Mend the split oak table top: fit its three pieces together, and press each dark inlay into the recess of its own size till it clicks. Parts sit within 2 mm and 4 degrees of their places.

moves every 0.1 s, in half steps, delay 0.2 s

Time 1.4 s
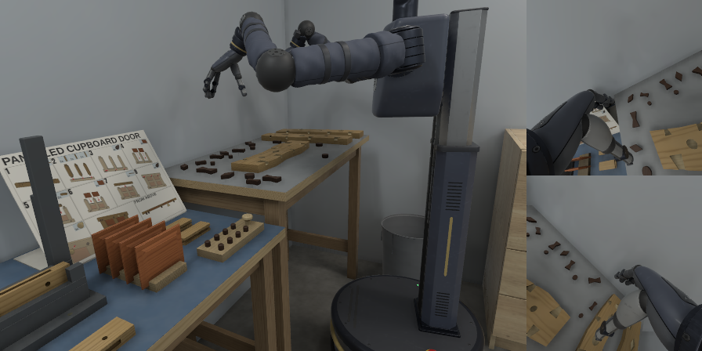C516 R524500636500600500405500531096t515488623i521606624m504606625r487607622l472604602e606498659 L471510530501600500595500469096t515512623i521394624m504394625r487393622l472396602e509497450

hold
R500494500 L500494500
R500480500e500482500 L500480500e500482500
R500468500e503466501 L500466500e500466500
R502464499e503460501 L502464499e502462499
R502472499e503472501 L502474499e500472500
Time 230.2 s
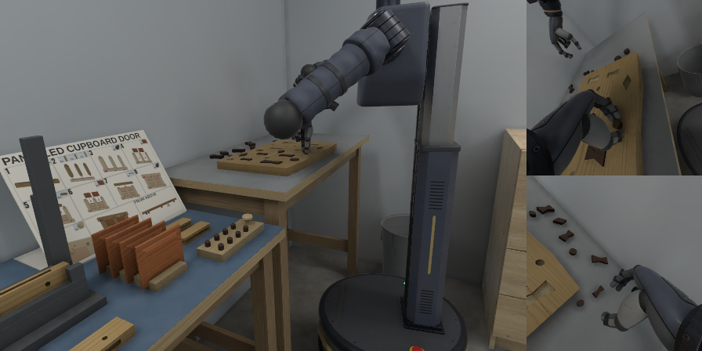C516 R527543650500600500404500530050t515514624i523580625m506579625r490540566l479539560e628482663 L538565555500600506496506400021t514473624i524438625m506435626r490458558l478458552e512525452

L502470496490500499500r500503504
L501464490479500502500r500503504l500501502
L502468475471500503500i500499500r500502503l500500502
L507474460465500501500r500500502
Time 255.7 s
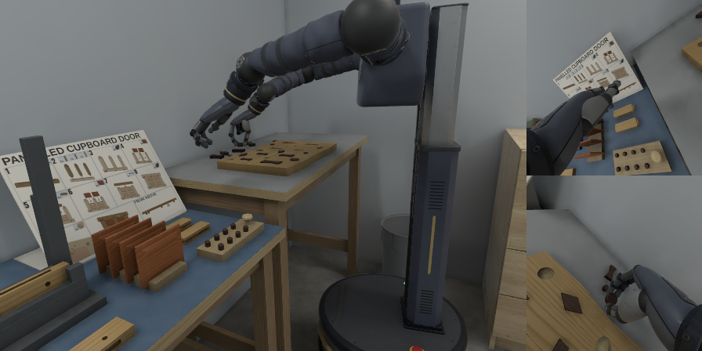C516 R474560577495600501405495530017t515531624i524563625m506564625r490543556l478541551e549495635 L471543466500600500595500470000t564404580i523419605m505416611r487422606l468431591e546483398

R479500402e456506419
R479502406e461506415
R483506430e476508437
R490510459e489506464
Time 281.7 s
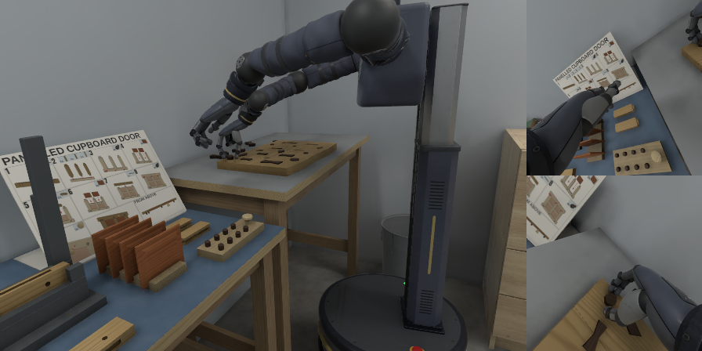C516 R467565547495600501405495529029t515524625i524568626m506569625r490542558l478541552e536505607 L470543466500600500595500470000t564404580i523419605m505416611r487422606l468431591e546483398

Rr500500504l500499502
Rt499501501i500501500r500500504l500500502
Rm500501500l501498503
R500494500t500501500r500500502l501498503
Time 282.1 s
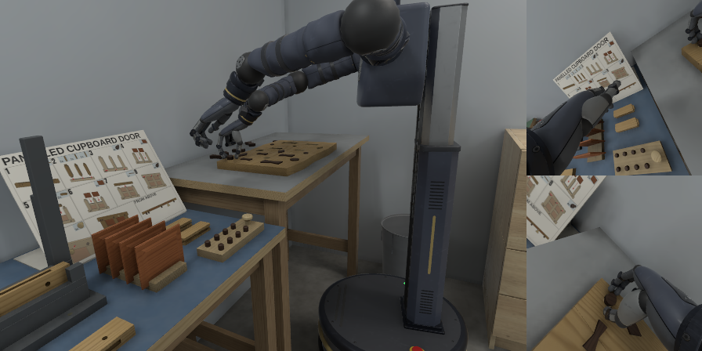C516 R468565547495600501405495529030t515523624i524568626m506569625r490541562l478540554e536505607 L470543466500600500595500470000t564404580i523419605m505416611r487422606l468431591e546483398

R500490500r500500502
R500486500l500500501
R501480502r500499501l500501501
R504470499497500492500
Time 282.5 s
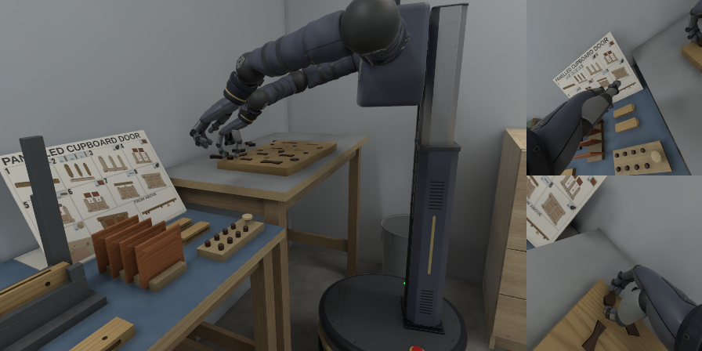C516 R467564547495600501405495529029t515525624i524569626m506570625r490541565l479538558e536504608 L470543466500600500595500470000t564404580i523419605m505416611r487422606l468431591e546483398

R508464495494500480500r500499501l500501501
R522468486491500472500l500500501e491476494
R533474478492500469500
R535484480491500468500
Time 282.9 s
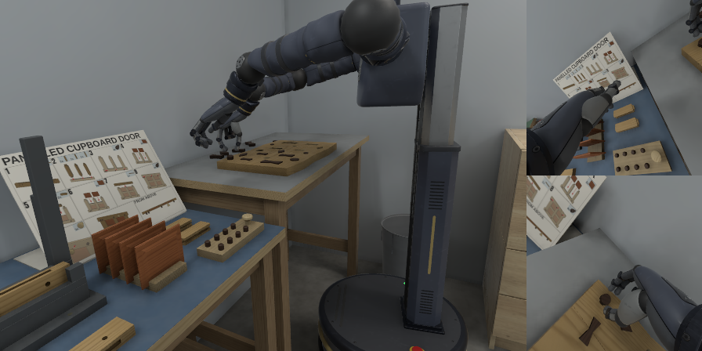C516 R469557546505600498405505530029t515525624i524569626m506570625r490540566l479539559e535502608 L471543466500600500595500470000t564404580i523419605m505416611r487422606l468431591e546483398

R528492484490500471500
R518498491494500480500
hold
R500500500
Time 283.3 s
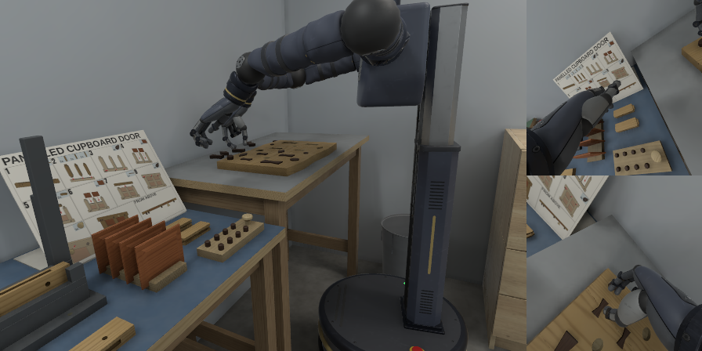C516 R477554542526596492408528529029t515525624i524569626m506570625r490540566l479539559e534499606 L471543466500600500595500470000t564404580i523419605m505416611r487422606l468431591e546483398

hold
Ri500501500
Rt515505500i501513501m500505502r500500501
Rt539523493i502536496m500523504r499500517l500499504
Rt549543478i502556485m499557496r496527548l497508529
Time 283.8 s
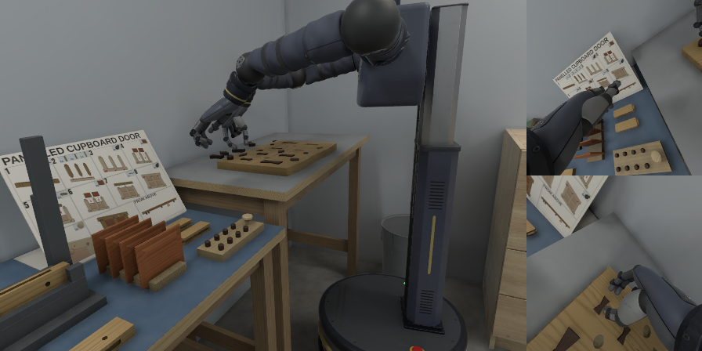C516 R477554541528596491409529528030t516525624i524570626m506570625r490540566l479539559e534499605 L470543466500600500595500470000t564404580i523419605m505416611r487422606l468431591e546483398

Rt535557462i501553476m498570479r493579545l487543544
Rt502559456i501537476m498549478r493597514l478573526
Rt489538471r496574483l484570498
Rt488516489i500504496m499509492r500526485l494534489
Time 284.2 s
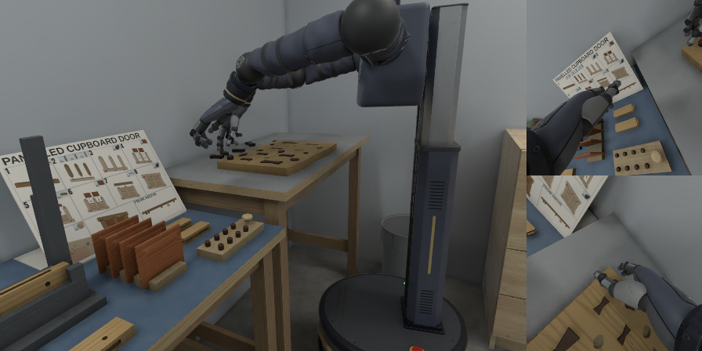C516 R477554541528596491409529528043t572576595i526632608m505637617r485592621l469562602e534499605 L470543466500600500595500470000t564404580i523419605m505416611r487422606l468431591e546483398

Rt494504498i499490507m500502498l500512491
Rt500499501i497469515m500483510r501489507l501500499
Rt502497503i497452508m500455514r502468511l504485506
Rt502496504i498456498m500445504r503451505l507465507
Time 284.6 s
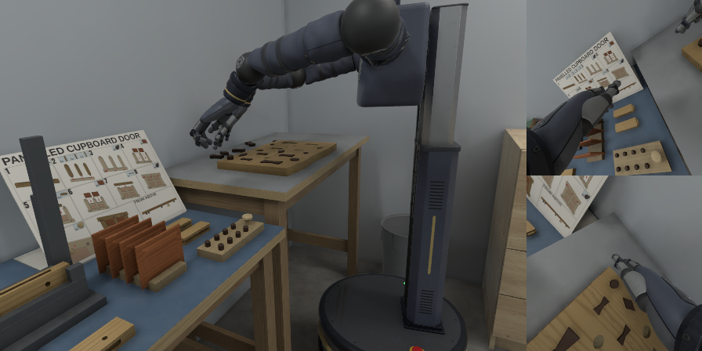C516 R477554542528596491409529528023t558603575i526634605m504648607r483638604l459616592e534499605 L470543466500600500595500470000t564404580i523419605m505416611r487422606l468431591e546483398

Rt504496502i499472491m500458494r503455495l507461498
Rt505496501r501475493l505473494
Rt504497502m500493496
Rr500497498l501495497
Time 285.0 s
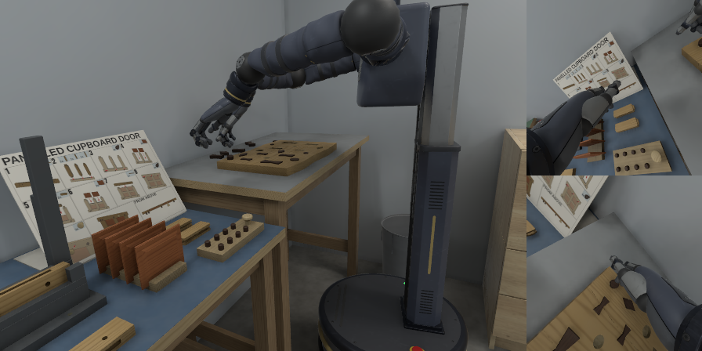C516 R477554542528596491409529528000t562598578i523583606m504588613r487584609l467576596e534499605 L470543466500600500595500470000t564404580i523419605m505416611r487422606l468431591e546483398

R500504500t500499501
R500522500
R500540500
R502542499
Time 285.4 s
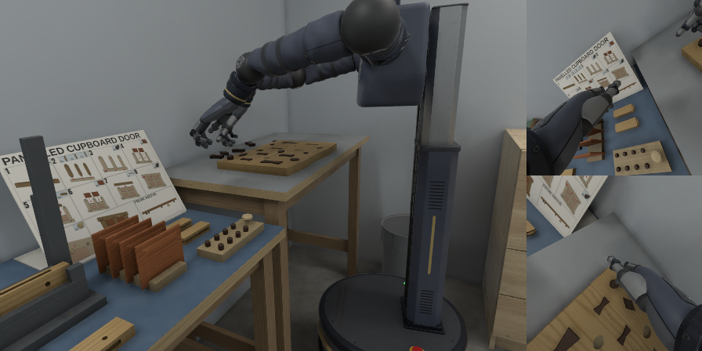C516 R477555542528596491409529529000t564596580i523581605m504584611r487579606l469569591e534500605 L471543466500600500595500470000t564404580i523419605m505416611r487422606l468431591e546483398

R503534501
R503534501
R502540499e505514497
R502544499
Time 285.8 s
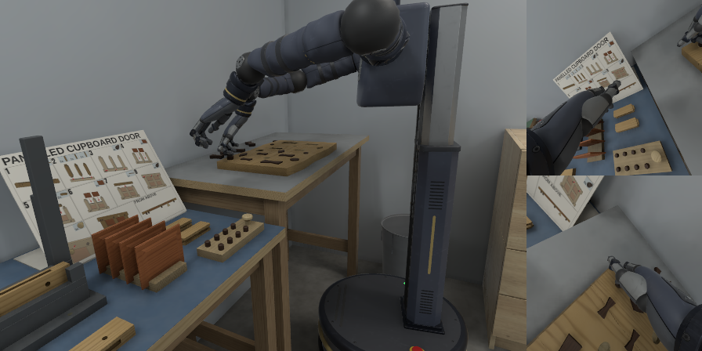C516 R477564542528596492409529528000t564596580i523581605m504584611r487578606l468569591e535504604 L470543466500600500595500470000t564404580i523419605m505416611r487422606l468431591e546483398

R504548499m501501502
R509544499m501503504
R509540499
Rm501504506
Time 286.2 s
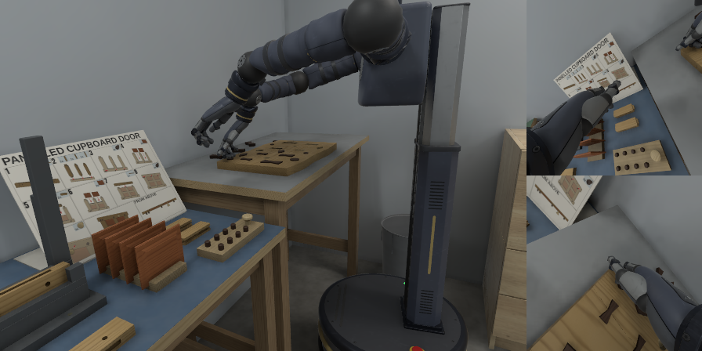C516 R476567542523597493407524529000t564596580i523581605m504580607r487578606l468569591e535506603 L471543466499600500595501470000t564404580i523419605m505416611r487422606l468431591e546482398

Rm501505506
R509534499495498489500m501507507
R511522498497498495500m502507508
R512504497499498503500m502508508
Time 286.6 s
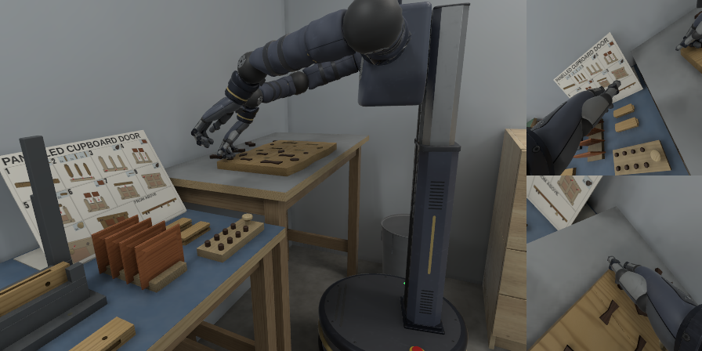C516 R476568542521597494407522529000t564596580i523581605m504580607r487578606l468569591e535506603 L471543466500600500595500470000t564404580i523419605m505416611r487422606l468431591e546483398

R511480498504500514500m502508508
R508458497506500524500m501507505
R505452497505500523500m500501499e497474514
R506464498504500517500m499496496
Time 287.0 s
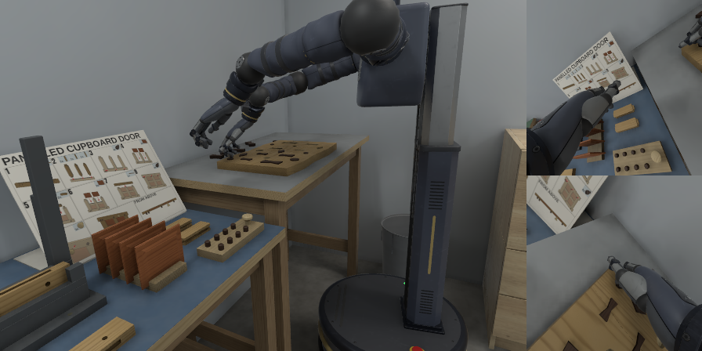C516 R477565542511599497405511530000t564596580i523581605m506588616r487578606l468569591e536506606 L470544466500600500595500470000t564404580i523419605m505416611r487422606l468431591e546483398

R503482501m499496496
R501496502501498502500
R500500500
R500500500500500500500
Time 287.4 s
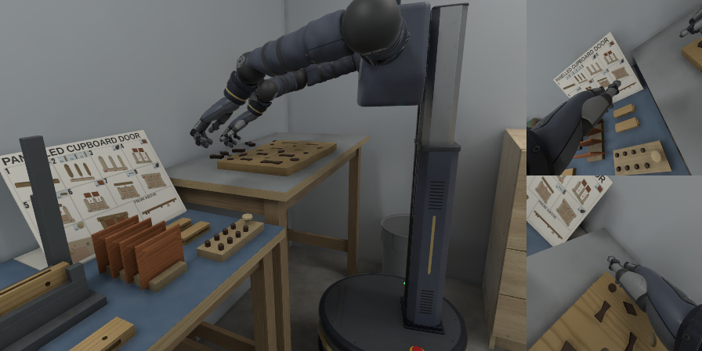C516 R478558541500600499404500530000t564596580i523581605m505585612r487578606l468569591e535502608 L471543466500600500595500470000t564404580i523419605m505416611r487422606l468431591e546483398

hold
Rt507491506i500502507m500501501r500499500
Rt512463524i500510516m500505506r500489496l501496499
Rt495433539i500519518m500513510r501473484l503485495
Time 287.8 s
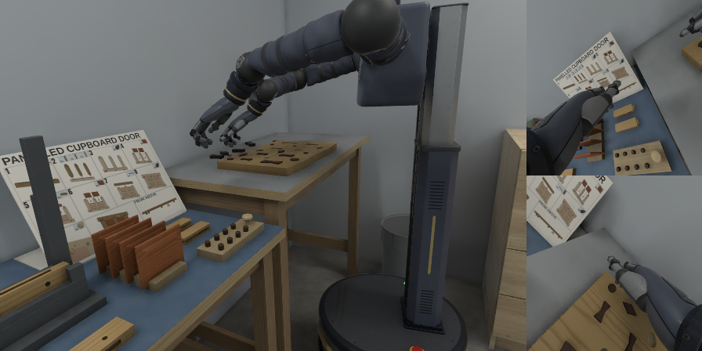C516 R478558541500600500404500529000t565595580i523581605m505585612r487578606l468569591e535502608 L471543466500600500595500470000t564404580i523419605m505416611r487422606l468431591e546483398

Rt457413537i500520511m501518511r503466473l507475484
Rt446433521m501512506r504477469l508476474
Rt460457503i500504500m501508503r502490480l509486479
Rl505497488
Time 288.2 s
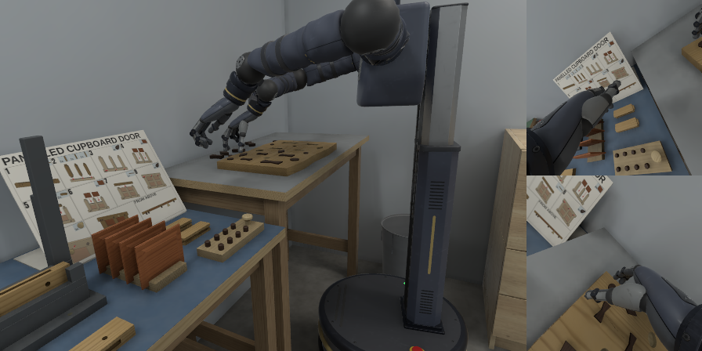C516 R478558541500600500404500529071t549516625i523604624m506602624r489546584l472546580e535502608 L470543466500600500595500470000t564404580i523419605m505416611r487422606l468431591e546483398

Rt490492498r500499495l502500494
R498500504t493506500i500496501m500494500r500499496l501500496
R487500520t495514501i500488501m500488500r500499497
R474502541500502500500i500487501m500488500
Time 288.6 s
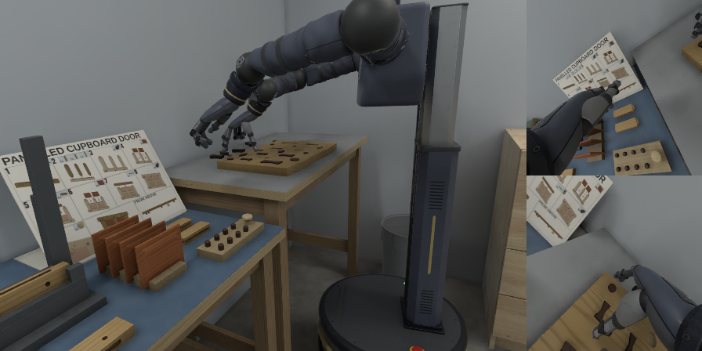C516 R478558541500600500404500529096t518488623i523606624m506606625r490541568l479539561e535502608 L470543466500600500595500470000t564404580i523419605m505416611r487422606l468431591e546483398

R461504564t500504502i500499501m500499501l500500499
R450504581501502502500t501521501i500490501m500486499r500500498l500500498
R444504587t500513500i500483499m500483500r500500499l500501500e511488536
R444504587501504502500t500501497i500493498m500494499r500500501e510486529
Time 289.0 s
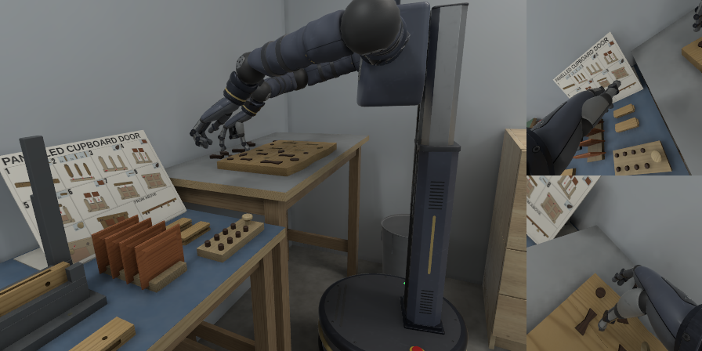C516 R471559552500600500405500530079t515502626i523596627m506596626r490540566l479539560e537501613 L470543466500600500595500470000t564404580i523419605m505416611r487422606l468431591e546483398

R445504584t499488498i500506499m500507500r500500501l500500501
R445504584499502503500
R448508584499502503500i500505500
R450512581501504502500
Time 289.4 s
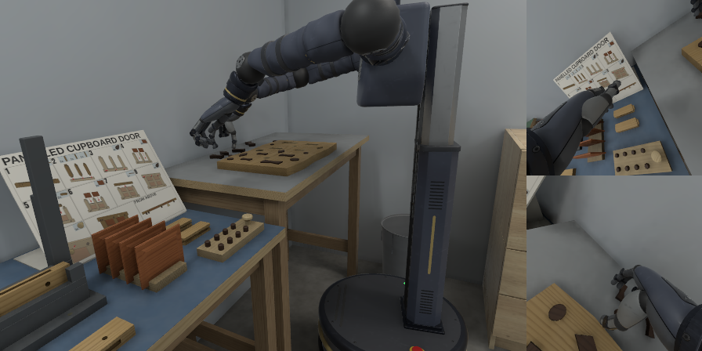C516 R459560571499600500405499532067t515506625i523588626m506588625r490540566l478539560e539499619 L470543466500600500595500470000t564404580i523419605m505416611r487422606l468431591e546483398

R467520555
R483524525
R494516509501500502500
hold
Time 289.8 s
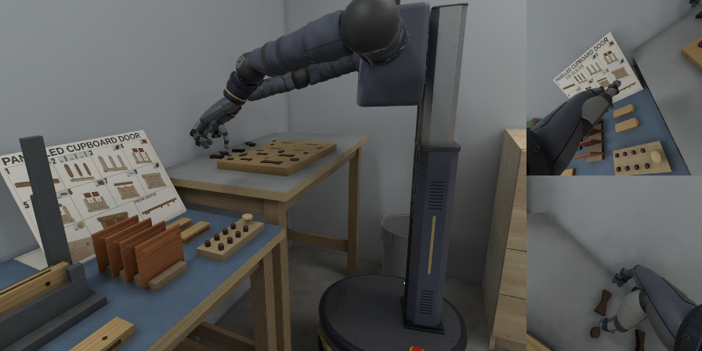C516 R450563586498600501406498534073t514503625i523591626m506591625r490540566l478539560e541500621 L470543466500600500595500470000t564404580i523419605m505416611r487422606l468431591e546483398

hold
hold
R500518500t501503500i500497500m500496500e501502497
R500534500500502500500t501511500i500489500m500488500
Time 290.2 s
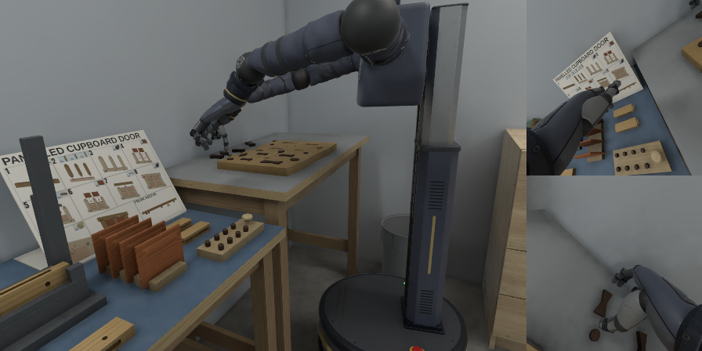C516 R449565586498600501406497534073t514503625i523591626m506591625r490540566l478539560e541502620 L471543466500600500595500470000t564404580i523419605m505416611r487422606l468431591e546483398

R500536500t500511500m500488500
R500528500t500501500i500501500m500499500
R501516502t500505500i500499500m500498500r500500499l501500499
Rt500503500i500496500m500499500r500500499l501500500
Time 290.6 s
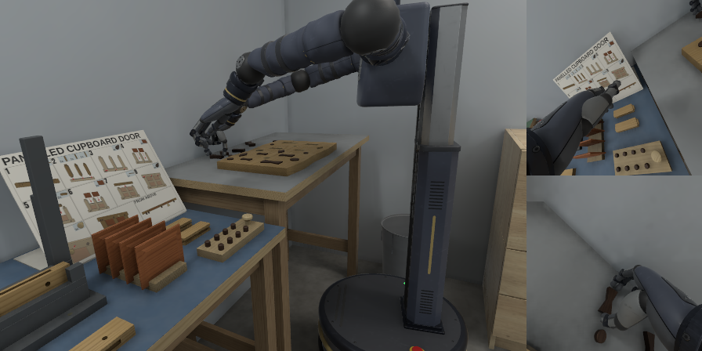C516 R449571586498600501406498535053t515512625i523581626m506580625r490540566l478539560e541504619 L470543466500600500595500470000t564404580i523419605m505416611r487422606l468431591e546483398

R500500500i500496500m500499500r500500501
Rt500500499i500501500m500499500r500500501
Rt500506499i500500499m500497499r500500499l500500499
Rt501511499i500496499m500494499r500500497l500500497
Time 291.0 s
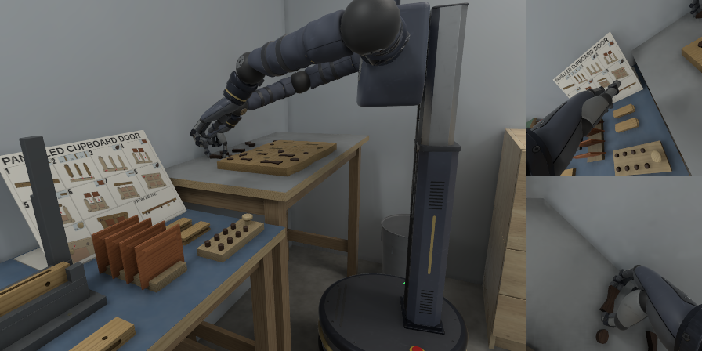C516 R449572586498600501406497535052t515513625i523581626m506581625r490540566l479539560e541505618 L471543466500600500595500470000t564404580i523419605m505416611r487422606l468431591e546483398

Rt501512499i500494500m500493499
Ri500495500r500500497l501500497
R500496500t500513499i499493500m500491499r500500497
R500476500t500513498r500500497l501501498
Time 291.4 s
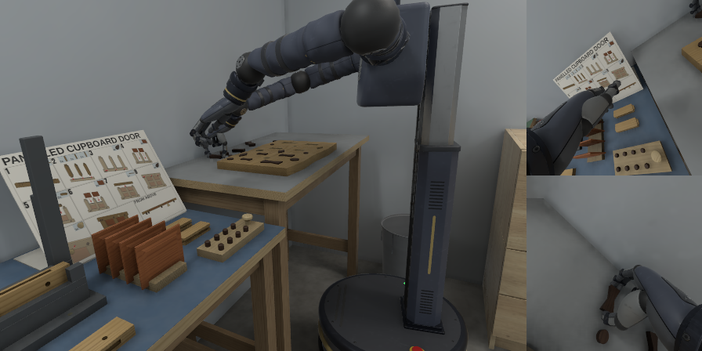C516 R449572586498600501406497535050t516515624i524581625m506580625r490540564l479539557e541505618 L470543466500600500595500470000t564404580i523419605m505416611r487422606l468431591e546483398

R508454502498502501500r500500497l500500498
R540446503500504500500t500512498i500495499m500494498l500500498
R576452503500506500500t500510499i500497500m500495499r500501497l500500498e532476563
R598468503500508500500t500508499l500501498e538480566
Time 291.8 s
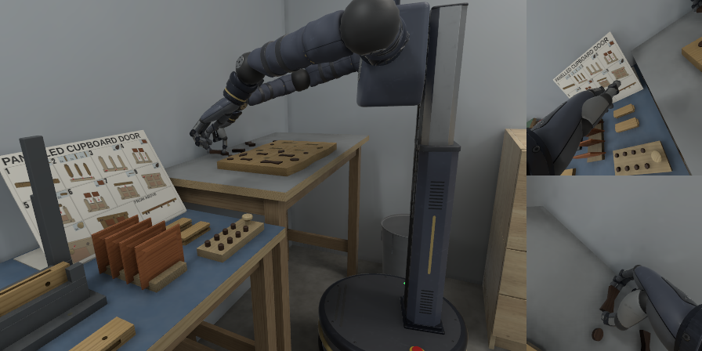C516 R451566586497600501407497536049t515515624i523580626m506579626r490540560l479540554e541503620 L470543466500600500595500470000t564404580i523419605m505416611r487422606l468431591e546483398

R606488505500508500500t500509499i500497500e545492561
R610500504499508498500t500511499i500495499m500494499r499501499l500501499e548504555
R612502503501508497500l500501499e546504549
R611502501501508497500t501510499i500496500r500501499e544504541
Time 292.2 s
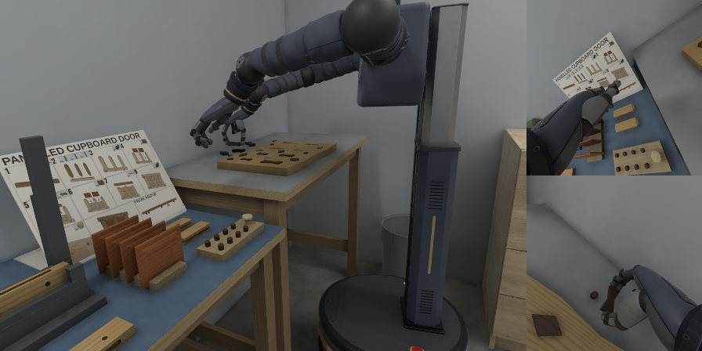C516 R472560587496600501409496541050t515515624i524580626m507580625r490541558l479540552e549499634 L471543466500600500595500470000t564404580i523419605m505416611r487422606l468431591e546483398

R609502503499508498500r500501499l500501499e544504538
R612504503499508498500
R608506504501508497500
R579508503501506497500
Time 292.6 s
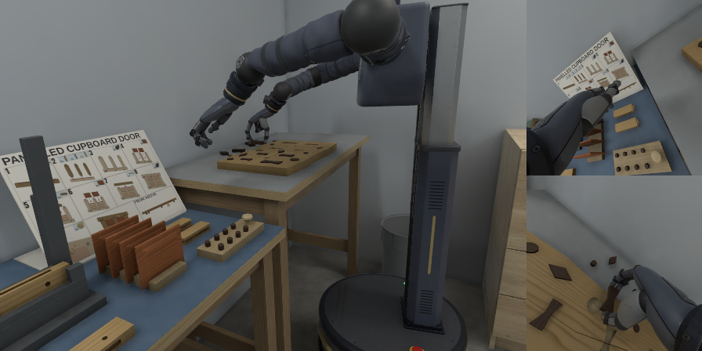C516 R496560587496600501411497546050t515515624i524580626m507580625r490542556l478542551e559500644 L470543466500600500595500470000t564404580i523419605m505416611r487422606l468431591e546483398

R546512501501504497500
R521510498
hold
Rt500509499r500501499
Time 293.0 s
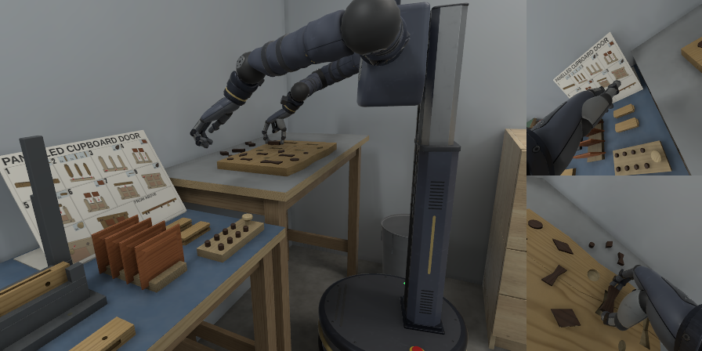C516 R511562588497600501413497550050t515515624i524580626m507579625r490542556l478542551e567503648 L471543466500600500595500470000t564404580i523419605m505416611r487422606l468431591e546483398

R501500502i499497499
R501502502r500501500
R501510502500502500500
R499518503t501512499i500495500m499493499e498504497
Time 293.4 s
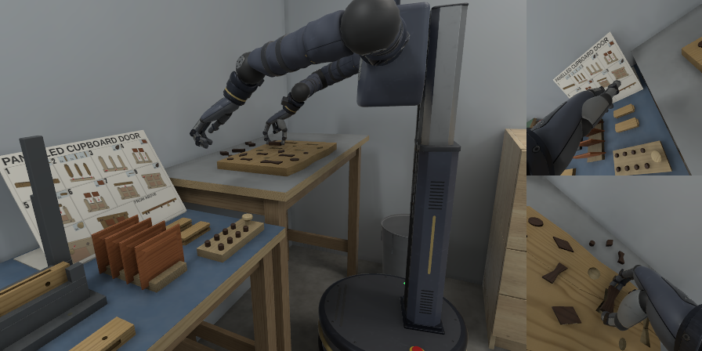C516 R511562588498600501413498550050t515515624i524580625m507579625r490543556l478542551e567503648 L471543466500600500595500470000t564404580i523419605m505416611r487422606l468431591e546483398

R498518501t501513499e498502497
R500512500m500493498
R502508499t500512498
R500504500t500510499i500496500m500494499
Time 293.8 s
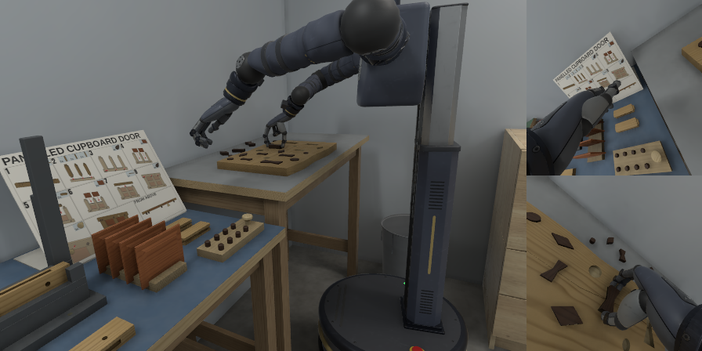C516 R511565588498600501414498551049t516515625i524580625m506579626r490543556l478542551e567504648 L470543466500600500595500470000t564404580i523419605m505416611r487422606l468431591e546483398

Rt500508499m500495499
Rt500509499m500494499
hold
Rt501510499
R500500500
